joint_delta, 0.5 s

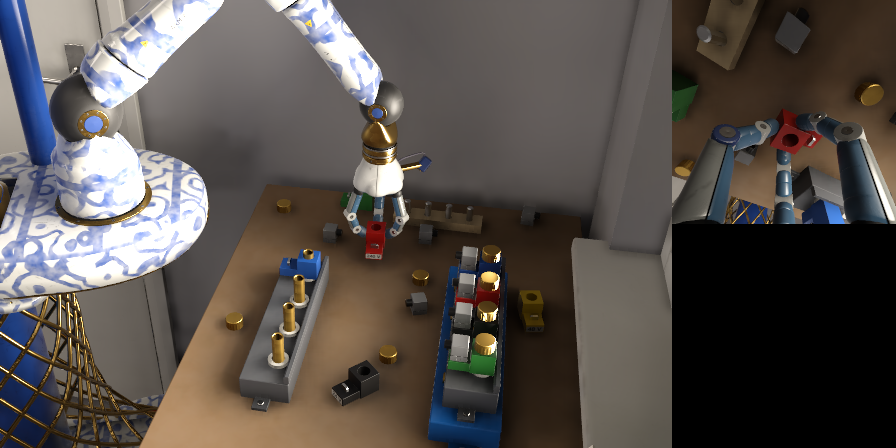R joints -17 45 -23 102 27 38 85, 532 4 873, 0 1 -100, -26 -96 -1, 28, tips 0 -15 145, 22 12 146, -23 13 146. Torso joints 586. Base. Camera 301 -1218 1758, 10 81 -58, 99 -13 0

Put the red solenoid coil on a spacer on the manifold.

R468409372589537558734484t500511494i481491490m520489490 B500500500
